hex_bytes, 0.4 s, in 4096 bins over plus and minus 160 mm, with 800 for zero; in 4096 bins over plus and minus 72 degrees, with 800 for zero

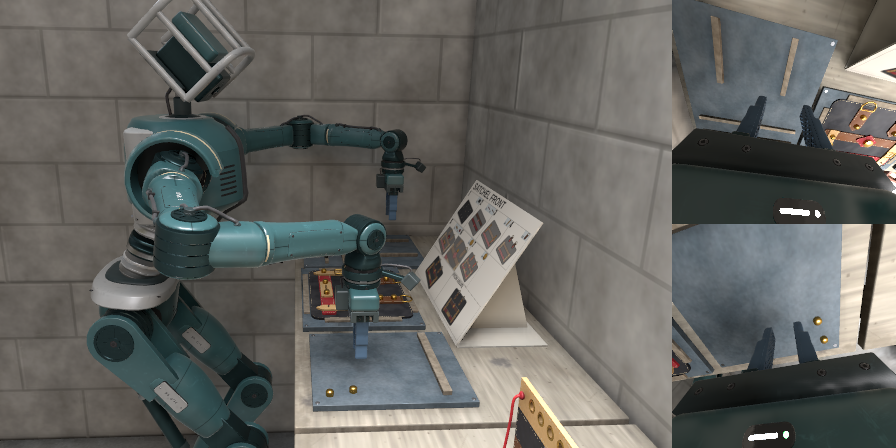R 51 482 916, 0 100 1, 7 1 -100, 27. L 165 410 1588, 0 100 -1, 6 -1 -100, 48. Base. Camera 539, 0 27 96, 100 -2 0

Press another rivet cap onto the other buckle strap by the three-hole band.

75FA418AB7FC80C7FFC008008008008008008008FC800800800
